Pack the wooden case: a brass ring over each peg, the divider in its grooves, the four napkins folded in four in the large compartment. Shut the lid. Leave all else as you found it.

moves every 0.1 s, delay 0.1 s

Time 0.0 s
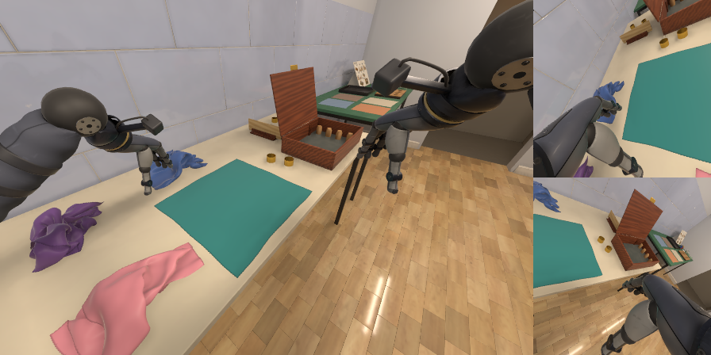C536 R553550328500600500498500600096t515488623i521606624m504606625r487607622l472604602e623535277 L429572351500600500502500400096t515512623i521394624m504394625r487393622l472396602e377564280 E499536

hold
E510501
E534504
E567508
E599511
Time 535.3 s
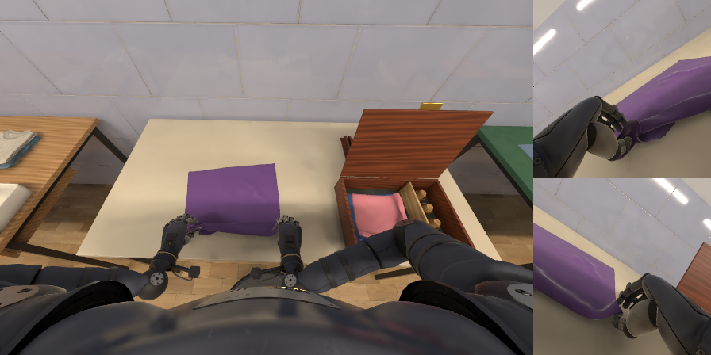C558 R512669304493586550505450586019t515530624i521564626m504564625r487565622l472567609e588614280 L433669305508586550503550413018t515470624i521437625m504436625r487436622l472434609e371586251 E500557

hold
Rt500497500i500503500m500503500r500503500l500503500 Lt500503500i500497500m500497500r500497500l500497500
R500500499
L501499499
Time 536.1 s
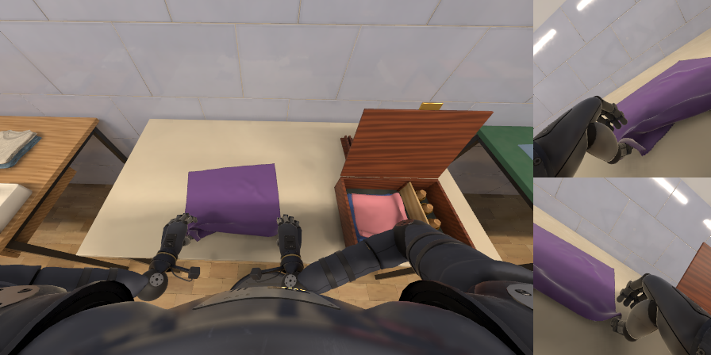C558 R512669303493586550505450586031t515524624i521570626m504571625r487571622l472573609e588614280 L433669304508586550503550414031t515476624i521430625m504430625r487429622l472428609e371586251 E500557

R503499493 L498499494m500498500r500498500
R504499489t500498500i500502500m500502500r500502500l500502500e506504489 L497498490t501503500m500498500r500498500l500498500
R506498485e509506482 L496498487
R507497484t500498501i500502500r500502500l500502500e511506480 L494498485i500499500m500499500r500499500l500499500
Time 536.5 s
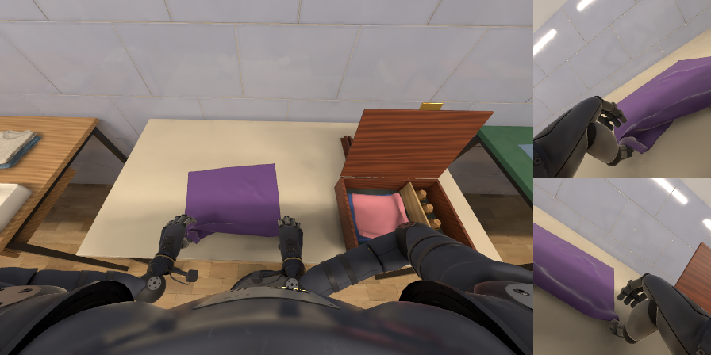C558 R513668300493586550505450587037t515521624i521573626m504573625r487574622l473575609e589615277 L432668301508586550503550413037t515479624i521427625m504427625r487427622l472425609e371585250 E500557

R505493487498500500500i500501500e510502486 L494497484499500500500
R505489492496499499500t500498500i500502500m500502500r500502500l500502500e511498491 L494495485498499500500t500502500i500498500m500498500r500498500l500498500
R503483499494498499500l500502500 L494489491496499501500
R501478506491498498500t500497500i500503500m500503501r500503500l500503500 L494483497494499501500t500503500i500497500m500497500r500497500l500497500
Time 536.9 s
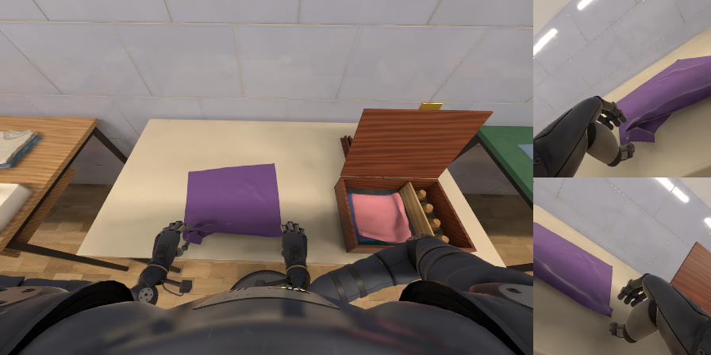C558 R516665295493588546503454589041t515519625i521575626m504575625r487576622l472578609e595615271 L429666294508587548504548412040t515481624i521426625m504425625r487425622l472423609e368580247 E500557

R498476514489497497500m500503500 L495478505491499502500
R495478521488496497500t501496500i500503500m500504500r500503500l500503500 L496476511489499502500t500504500i500496500m500497500r500497500l500497500
R491483529488496497500i500503500r500503500l500503500e499484525 L497478517488498502500
R488489535488496497500t500497500i500503500m500503500l500503500e494484529 L498483523487497502500t500504500i500496500m500496500r500496500l500496500
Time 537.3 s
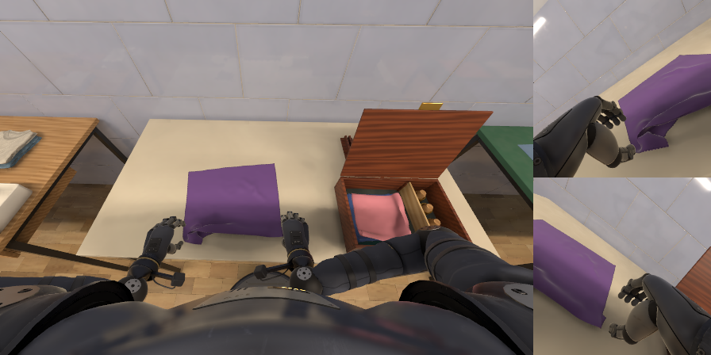C558 R515655301495595530497469595048t515515625i521578626m504579625r487579622l472581609e597609280 L427657297504593535504535406047t515484624i521422625m504422625r487422622l472420609e364569245 E500557

R486493539487496497500t500497500i500503500m500503500r500503500l500503500e492485528 L499489528486497502500
R486497540488497497500t500496500i500503500m500503500r500503500l500503500e490486525 L500494531487497502500t500504500i500497500m500496500r500496500l500496500
R487502538490497498500i500503500r500503500e489487521 L500499532488497502500i500497500
R489508534491497499500t500497500i500503500m500503500r500503500l500502500e490490517 L500505531488497501500t500503500i500497500m500497500r500497500l500497500
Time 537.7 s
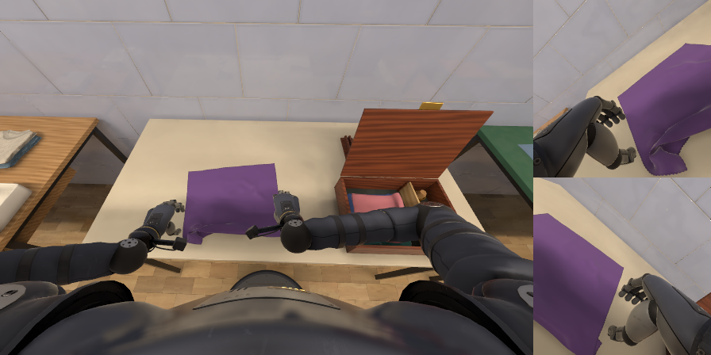C558 R509653318499599513491487599056t515511625i521582626m504582625r487583622l472585609e592603290 L426653308500599516508516402055t515488624i521418625m504418625r487418622l472415609e365568251 E500557

R491513532492498499500l500502500e490493513 L499512529490497500500t500502500
R491514529494498499500t500498500i500502500r500502500e489496510 L499515526492497500500t500502500i500498500m500498500r500498500l500498500
R493512521496498500500e491497507 L499513520494498500500
R496508514498499500500 L499509513497499499500
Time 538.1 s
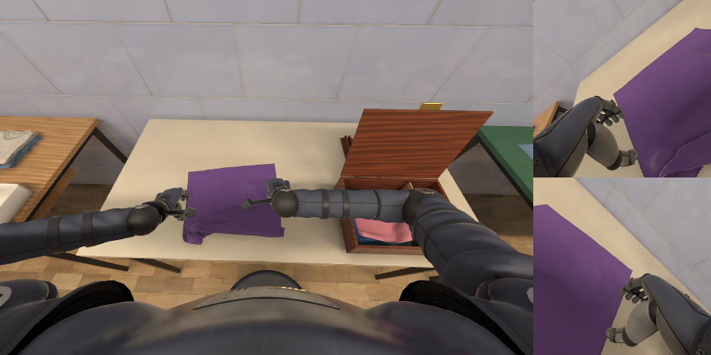C558 R505658329500600502488498599061t515509625i521585626m504585625r487585622l472588609e588601295 L426658319499600503512503401060t515490624i521416625m504416625r487415622l472412609e367571258 E500557

R499503506499500500500 L499505506499499500500
R500500501 L500501501
L500499499500500500500
hold
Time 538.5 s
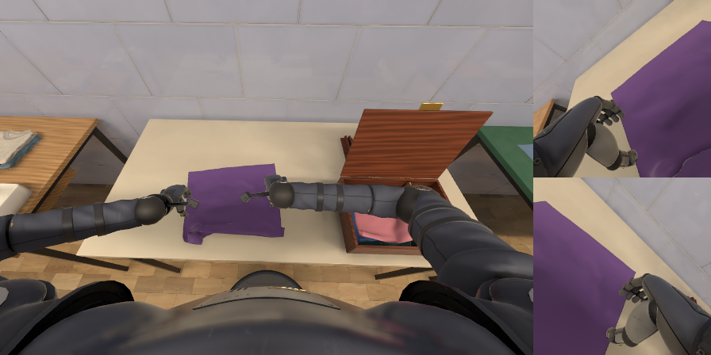C558 R504660333500600499487501599062t515508625i521585626m504585625r487586622l472588609e587600296 L426660323500600500513500401061t515491624i521415625m504415625r487415622l472412609e368573261 E500557

L500500500
R500501499t500501500 Ll500501500
R500503500 L500503501
R501507501t500500499r500498500l500499500 L500507501i500501500m500501500l500501500
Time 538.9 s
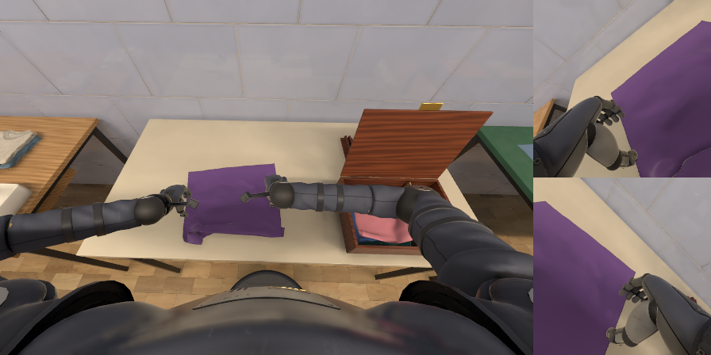C558 R504661333500600499487501599061t515509625i521585626m504585625r487586622l472588609e587600296 L426660323500600499513500401061t515491624i521415625m504415625r487415622l472413609e368573260 E500557

R501511502t500506500i499497500m500498500 L500511502
R501515502t500502500r500497500l500498500 L500515503t500498500r500501500l500501500
R501516502t500508500i500496500m500497500 L500517503t500499500i500501500m500501500
R501516502t500499500i500499500m500499500 L499516502
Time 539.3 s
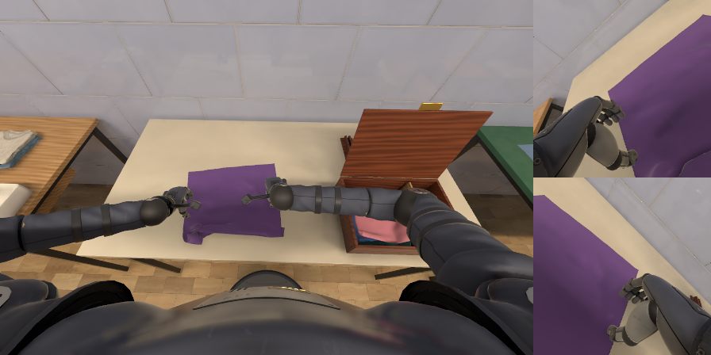C558 R504666334500600499487501599056t515512624i521583626m504583625r487583622l472586609e586602295 L426666324500600499513499401060t515490624i521416625m504416625r487415622l472414609e370576262 E500557

R501515502 L500514501
R501512501 L500512501
R501510500 L500510501
R500509500e498501501 L500509500
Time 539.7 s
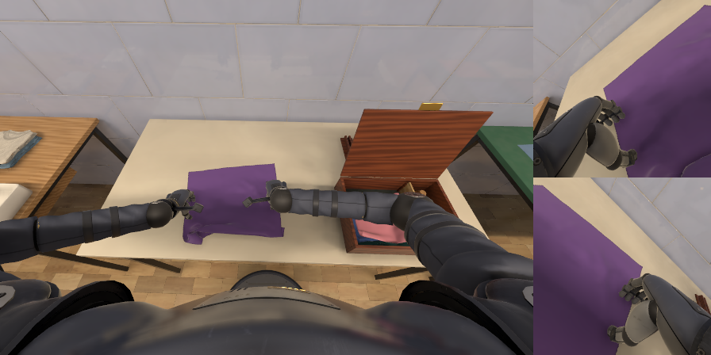C558 R504673334500600499487501599055t515511624i521582626m504582625r487583622l472585609e585605293 L425673324500600499513500401059t515490624i521416625m504416625r487416622l472414609e372580263 E500557

R500507500 L500507500e502502504
R500504500 L500504500
hold
hold
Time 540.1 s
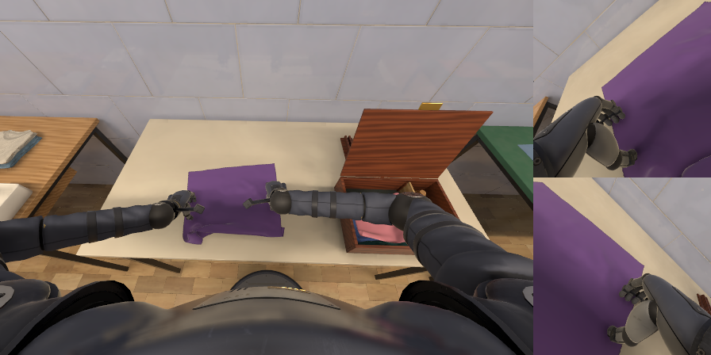C558 R504674335500600500487500599055t515511624i521582626m504582625r487583622l472585609e584604294 L425674325500600500513500401059t515490624i521416625m504417625r487416622l472414609e372580264 E500557

R500503500i501501500m501501501
hold
Rt500504500i500496500m500496501r500496500l500497500 Lt500495500i500505500m500504500r500504500l500504500
Rt500505500i500495500m500495500r500495500l500496500 Lt500494500r500505500
Ri500495500r500495500l500496500 Li500505500m500505500r500505500l500504500
Rt500505500i500495500m500495500r500495500l500496500 Lt500495500i500505500m500504500r500505500l500504500
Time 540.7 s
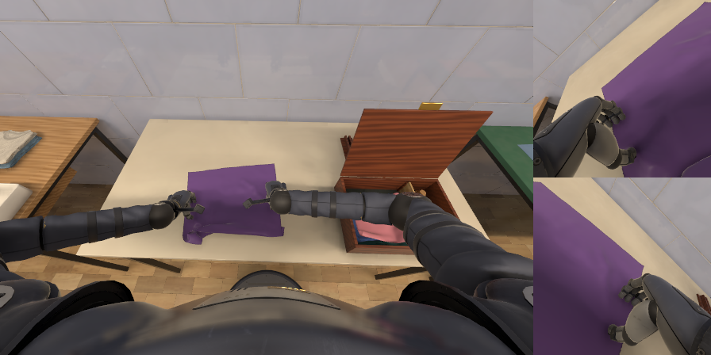C558 R504674335500600500487500599050t515514624i521578626m504578625r487579622l472582610e584604294 L426674325500600500513500401052t515487624i521420625m504420625r487420622l472418609e372580264 E500557

Ri500495500m500495500r500495500l500496500 Lt500496500m500504500r500505500l500504500
Rt500504500i500495500r500494500l500496500 Lt500496500i500505500m500504500r500505500l500504500
Rt500504500i500494500m500495500r500494500l500496500 Lt500496500i500504500m500504500r500506500l500504500
Rt500504500i500494500m500496500r500494500l500496500 Li500504500m500504500r500506500l500504500
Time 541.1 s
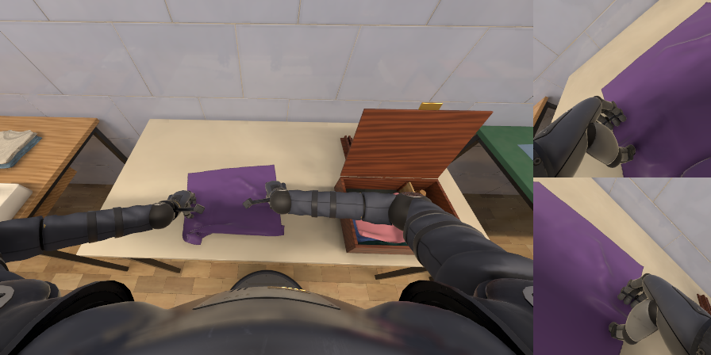C558 R504674335500600500487500599040t515518624i521573626m504572625r487571622l472576609e584604294 L426674325500600500513500401042t515482624i521425625m504425625r487427622l472423609e372580264 E500557

Rt500505500i500494500m500496500r500494500l500496500 Lt500496500i500504500m500504500r500506500l500504500
Rt500505500i500494500m500496500r500494500l500496500 Li500504500m500504500r500506500l500504500
Rt500505500i500494500m500496500r500494500l500495500 L499503500t500496500i500504500m500504500r500506500l500505500
Rt500505500i500494500m500496500r500494500l500495500 Lt500496500i500504500m500504500r500506500l500505500
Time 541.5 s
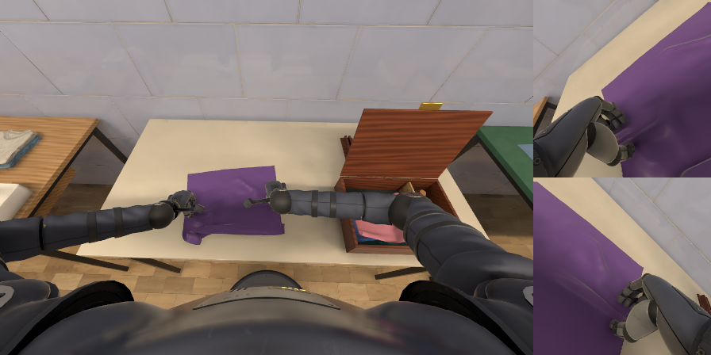C558 R504674335500600500487500599030t515522624i521567626m504568625r487564622l472572609e584604294 L426674325500600500513500401035t515479624i521428625m504430625r487434622l472428609e372580264 E500557

Rt500505500i500494500m500496500r500494500l500494500 Lt500496500i500504500m500504500r500506500l500505500
Rt500506500i500494500m500496500r500494500l501494500 Lt500496500i500504500m500504500r500506500l500505500
Rt500506500i500494500m500495500r500494500l501494500 Lt500496500i500504500m500504500r500506500l500506500
Rt500506500i500494500m500495500r500494500l500494500 Lt500495500i500504500m500504500r500506500l500506500
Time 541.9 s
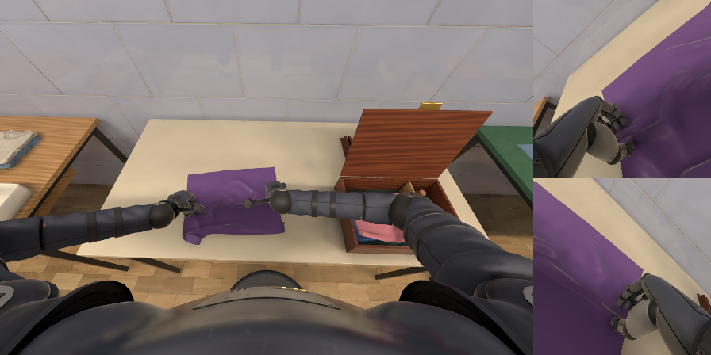C558 R504674335500600500487500599017t514528625i521559626m504562625r487556622l473563610e584604294 L426674325500600500513500401026t515476624i521433625m504436625r487442622l472436609e372580265 E500557

Rt501506500i500494500m500495500r500494499l500494500 Lt500495500i500504500m500504500r500506500l500506500
Rt501506499i500493499m500495500r500494499l500494500 Lt500495500i500504500m500504500r500506499l500506500
Rt500506500i500493499m500495500r500495500l500494500 Lt500495500i500504500m500504500r500506499l500506500
Rt500506500i500494499m500495500l500494500 Lt501495500i500504500m500504500r500505500l500506500
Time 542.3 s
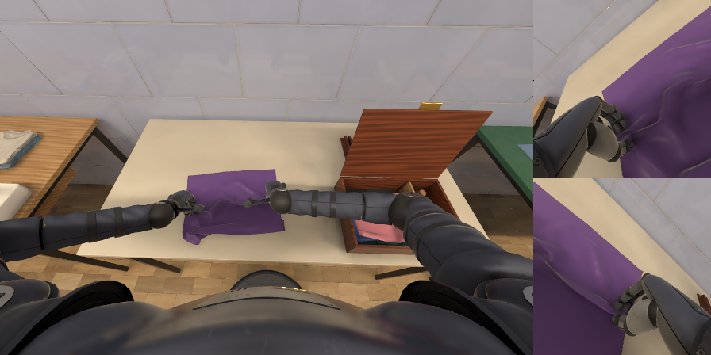C558 R504674335500600500487500599006t515534624i521552626m504556625r487549621l472556610e584604294 L426674325500600500513500401018t514472624i521437625m504440625r487449622l472442610e372580265 E500557

Rt500505500i500495499m500495500l500494500 Lt501494500i500504500m500504500l500506500
Rt500503500m500495500 Lt500494500i500504500m500504500l501506500
Rt500502499m500494499 Lt500494500i500504500m500504500
Rt500505499i499497499m500499499 Lt500494500i500505500m500504500
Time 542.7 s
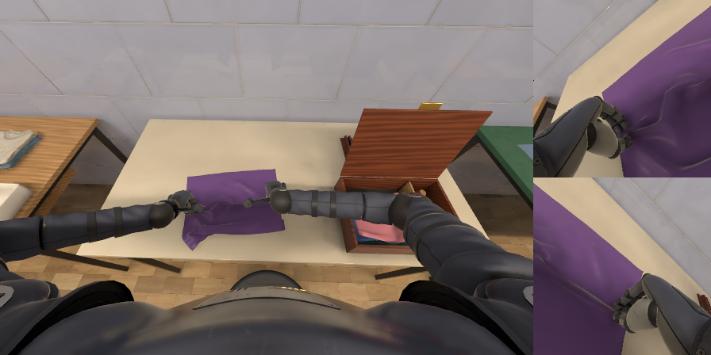C558 R504674335500600500487500599001t515535625i522550626m504552626r487547622l472550610e584604294 L426674325500600500513500401009t515467625i521441625m504445625r487452622l472450610e372580265 E500557

Rt501516495i499492497m500497498 Lt501497500i500505500m500505500
Rt503526490i498486494m501495496 Lt501499500i500506500m500505500
Rt504532486i498482492m501492496 Li500506500m500505500
Li500506499m500505500
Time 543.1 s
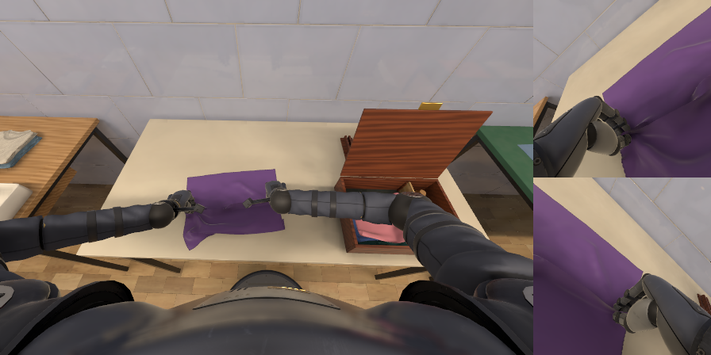C558 R504674335500600500487500599000t515536625i521551626m504552625r487547622l472549610e584604294 L426674325500600500513500401000t514464625i521448626m504450626r487453622l473451610e372580265 E500557

Lt501493498m500501499
Lt502481494i499508497m500503498
Lt503471489i498513494m501506497
Lt504469487i498516493m501508496
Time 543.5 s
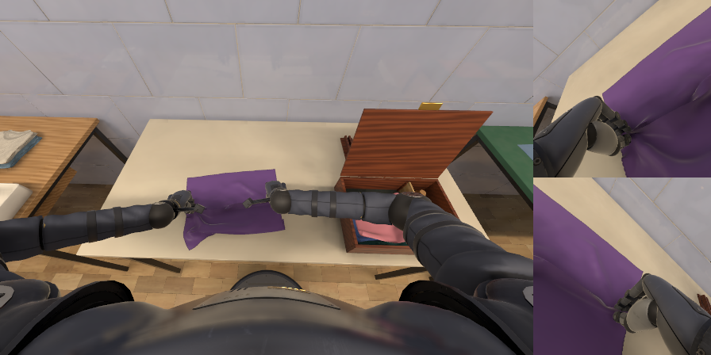C558 R504674335500600500487500599000t514536625i520551626m504552625r487547622l472549610e584604294 L426674325500600500513500401000t515463625i522449626m504451625r487453622l473451610e372580265 E500557

L499503500t504470486
hold
Li502518492
hold
hold
